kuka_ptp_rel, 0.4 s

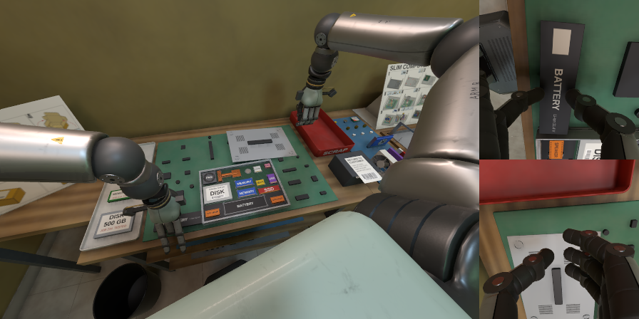R joints 133 58 -140 82 -82 23 -61, 526 -513 135, 0 1 -100, -97 22 0, 10, tips 0 -15 144, 23 13 147, 0 13 147, -23 13 146. L joints 117 19 -117 131 -61 7 3, 372 69 41, 3 -1 -100, 97 -25 3, 23, tips 0 16 145, 23 -87 141, 0 -24 146, -23 -93 137. Torso joints 628. Base. Head -25 50. Camera 124 -35 550, 58 -27 -77, -42 -91 0

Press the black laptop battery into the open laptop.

R: PTP_REL {A1 0.03, A2 0.05, A3 0.00, A4 0.06, A5 0.00, A6 -0.03, A7 0.01}
R: GRIP(10.4)
L: PTP_REL {A1 0.47, A2 0.23, A3 0.37, A4 0.07, A5 -0.21, A6 0.64, A7 -0.01}
L: GRIP(8.1)
L: SET_index({index_x 0.0, index_y 1.8, index_z 1.5})
L: SET_ring({ring_x 0.0, ring_y 3.2, ring_z 2.0})
